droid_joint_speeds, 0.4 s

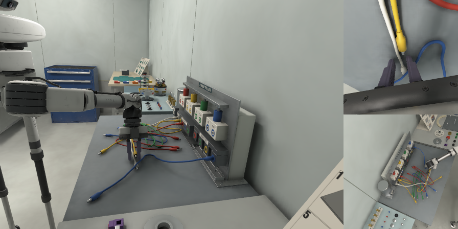R joints 47 102 -98 116 81 -94 131, 711 -7 819, 16 -36 -92, 89 45 -2, 25. Torso joints 544. Base. Camera 926 -680 1240, -10 94 -32, 99 13 5

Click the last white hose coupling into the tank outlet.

[0.10, -0.02, -0.01, -0.08, -0.05, 0.04, -0.17, 0.77, 0.000, 0.000, 0.000, 0.000]
